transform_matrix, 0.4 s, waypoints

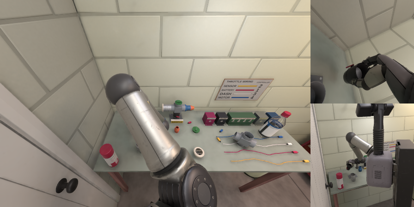R 413 -414 109, 46 -30 -83, 86 -8 51, 41, tips 13 14 105, 17 67 105, 3 67 105, -11 59 102. Base. Head -57 41. Camera 96 -73 640, 41 -63 -66, -84 -54 0
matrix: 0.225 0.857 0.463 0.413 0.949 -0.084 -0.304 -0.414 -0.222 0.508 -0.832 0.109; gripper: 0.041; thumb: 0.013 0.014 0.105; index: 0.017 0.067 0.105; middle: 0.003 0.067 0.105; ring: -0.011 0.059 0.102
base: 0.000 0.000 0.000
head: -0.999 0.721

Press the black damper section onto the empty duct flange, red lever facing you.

matrix: -0.336 0.888 0.314 0.392 0.900 0.401 -0.169 -0.400 -0.276 0.226 -0.934 0.111; gripper: 0.026; thumb: 0.018 0.056 0.087; index: 0.017 0.038 0.097; middle: 0.004 0.051 0.101; ring: -0.011 0.054 0.101
